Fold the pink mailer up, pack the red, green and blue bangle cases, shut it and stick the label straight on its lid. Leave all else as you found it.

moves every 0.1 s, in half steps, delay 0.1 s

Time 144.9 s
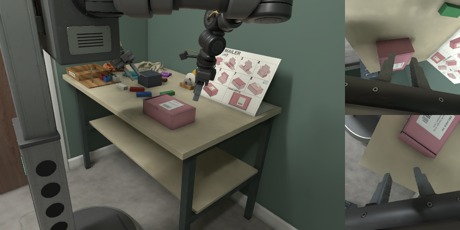C524 R524584483483597520511482598044e556497415 L458592563563574478570458558030e369515616

hold
hold
hold
hold
hold
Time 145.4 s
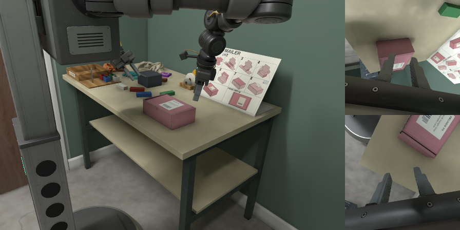C524 R524584483483597520511482598044e556497415 L458592563563574478570458558030e369515616

done
